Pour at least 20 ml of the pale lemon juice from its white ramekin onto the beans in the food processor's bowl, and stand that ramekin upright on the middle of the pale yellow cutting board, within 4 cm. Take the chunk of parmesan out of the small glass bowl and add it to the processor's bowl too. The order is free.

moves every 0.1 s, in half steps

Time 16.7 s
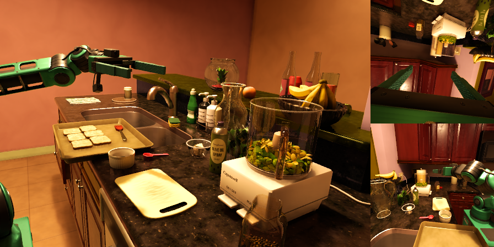C515 R480517432581507442558499581128e327536440

R498498498
Re520514526
Re520538540
Re522554548
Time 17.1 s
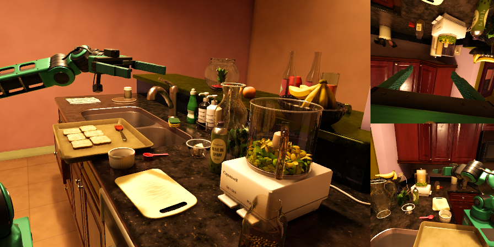C515 R480517432581507442558499581128e327540442

Re525558551
Re527558551
Re532554549
Re536554547
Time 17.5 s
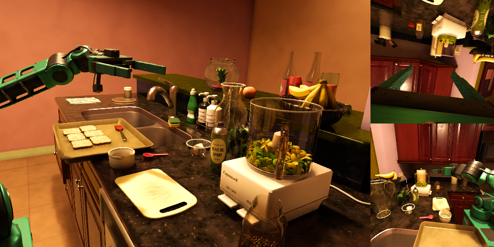C515 R480517432581507442558499581128e329553450

R498498498500500500482e538550546
R500512500504498500500e526526526
R502536504510496501500e508498505
R505552507518492504500
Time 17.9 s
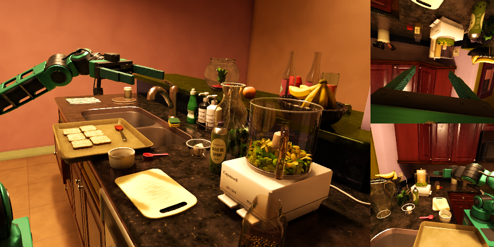C515 R481523433582510444556495582110e330559453

R511558509526490506500
R511554507531488509500
R509548509535486509500
R507542509537488511500
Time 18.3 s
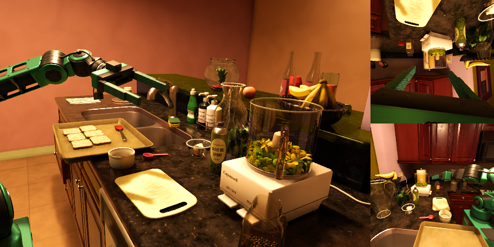C515 R484534435586527456550478584110e326547444

R507538509537490511500
R505536509535490511500
R503536508535490513500
R503536506537492513500
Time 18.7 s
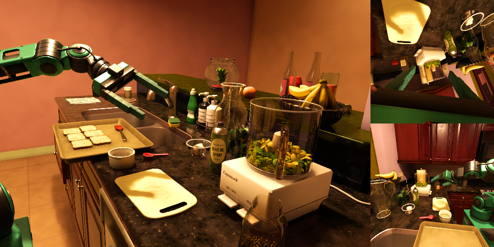C515 R486543437585545472547461579110e325529432

R501536508535494515500e534440483
R499534508535494515500e538464505
R497534510535494517500e543470516
R495532510535496517500e547470518
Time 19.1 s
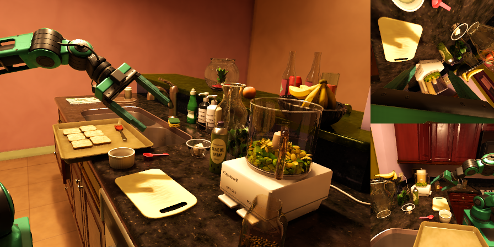C515 R486551439580559488550447569110e328521428

R493530509534496519500e549464513
R491530509534496519500e554456507
R489530509532498521500e556454503
R487528511532498523500e560454505
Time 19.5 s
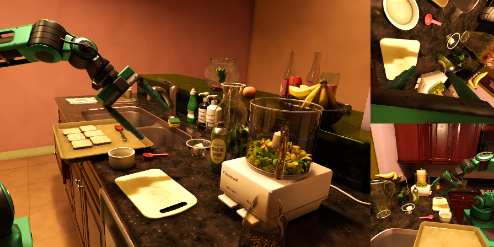C515 R484557442570571506557440556110e333514426

R485526511532498523500e562454506
R483524510532500523500e566456506
R481522510530500525500e571462515
R479524512530500527500e573458511
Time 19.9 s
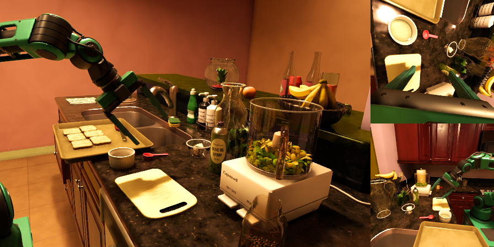C515 R481563445557579523567439542110e341507426

R477522512528500527500e577460511
R473520510528500529500e581464513
R473518512526502528500e582462507
R473518512526502528500e581454491
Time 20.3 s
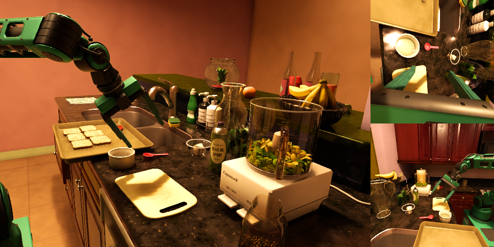C515 R476568448541583539580447529110e352501426

R469516511525500530500e576442465
R467516509525500532500e576432441
R465514511523500532500e574424414
R465514511521502532500e578430411
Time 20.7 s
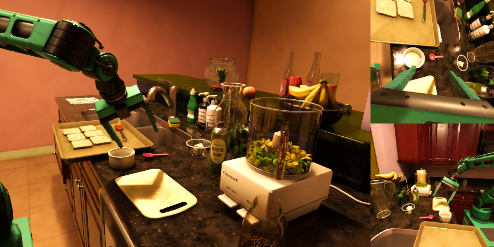C515 R469571450522582554590462521110e363488413

R465512511519502532500e585442425
R463514511519500534500e594450434
R461514510517500534500
R459516510515500536500
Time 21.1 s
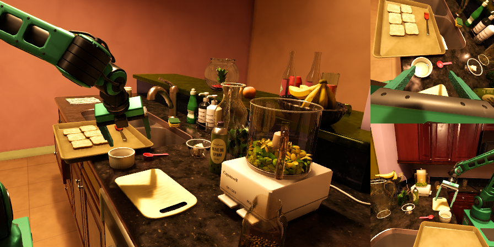C515 R462575454502577564597484516110e375479400

R455518514513500533500
R455520514512500527500
R459522514506500519500
R473518506503500510500
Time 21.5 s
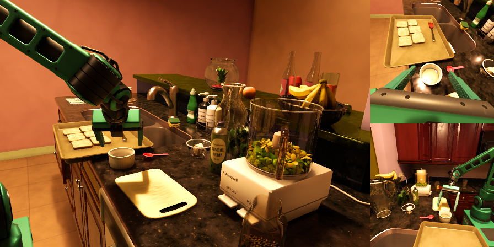C515 R454580457489571570599500515110e386475390

hold
hold
R494498495
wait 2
R494496495
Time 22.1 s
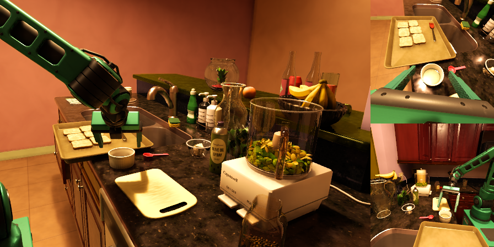C515 R453580458489570570599501515110e388474389

hold
hold
R494502495e537492473
R494520503496502500500e543492470
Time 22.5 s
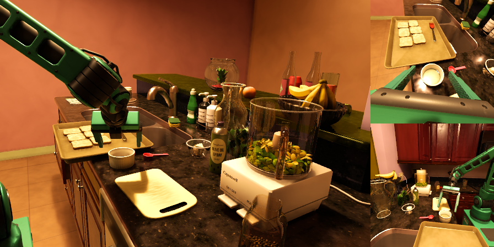C515 R453581458489571570599500515110e387475390

R493540511494502499500e552488461
R493550515492504499500e558488459
R493548515490506499500e553492473
R491536513e545498496
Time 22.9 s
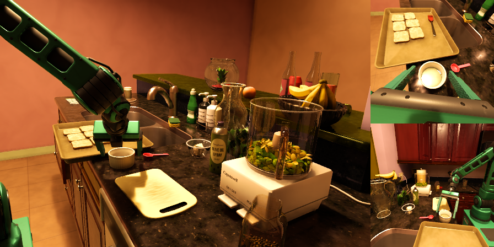C515 R453591462491574566599501513110e392474388

R491524509496502498500e537502511
R492508503498502498500e527502515
hold
hold
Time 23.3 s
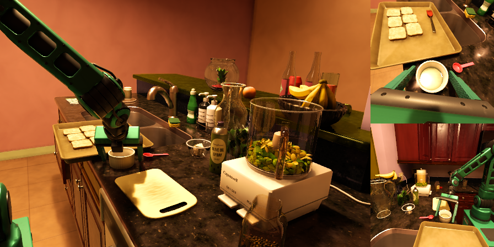C515 R453596464492575565599501512110e395473386

R492490495500500498460
R492490495500500498460
R490490495500502500460
hold
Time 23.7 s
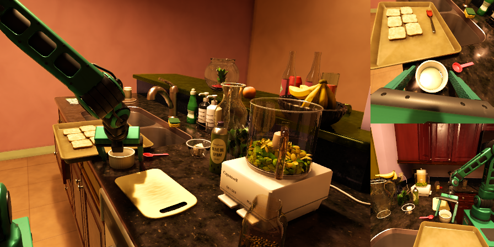C515 R453596464492575566599501511110e395473386

hold
R492490495500500498460
R492490495500500498490
R490490495500500498490
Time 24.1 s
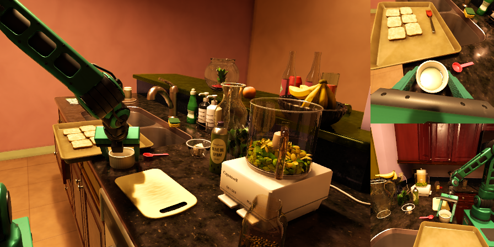C515 R453596464492575566599501511087e395473386

R490490495500500498490
hold
hold
hold
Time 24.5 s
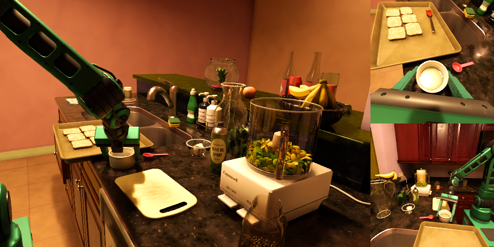C515 R453596464492575566599501511087e395473386

hold
R491474493498500498500
R493460491498500500500
R497450490e497498490
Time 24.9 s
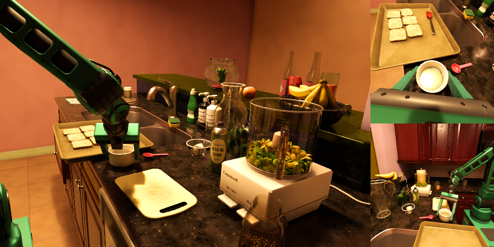C515 R453592464492575565599500511087e392474387

R505444486498502500500e501496484
R507440485e503498488
R516432481500504500500e507496489
R530414477502508500500e511496485
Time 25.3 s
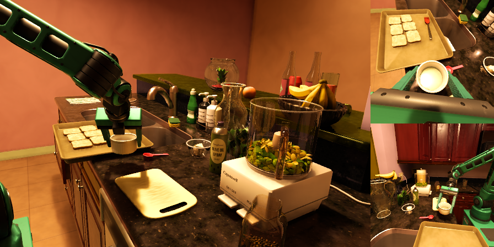C515 R457579462494576565600499509087e382475391

R541406468502514500500e516494481
R554408461500518502500e524492478
R562416456502522502500e534490475
R569424450502524500500
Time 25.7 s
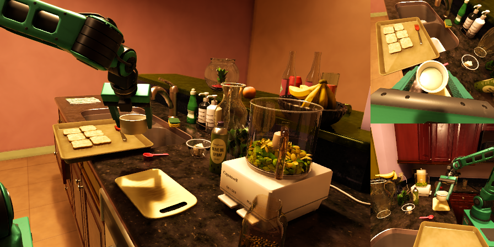C515 R468560454503576565600500496087e380476392

R573428446500526500500
R579434445500528500500
R582436441500528500500e547488466
R580438441500528498500e549488466
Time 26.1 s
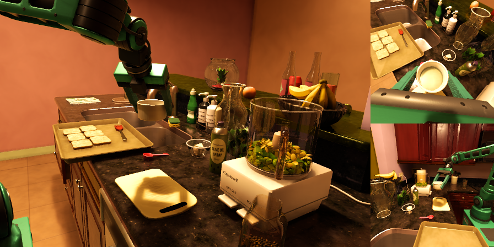C515 R485546443515576563597500477087e384475388

R578438443500526498500e548488462
R578436441502526500500e550488456
R580436441502528500500
R580440441500528498500
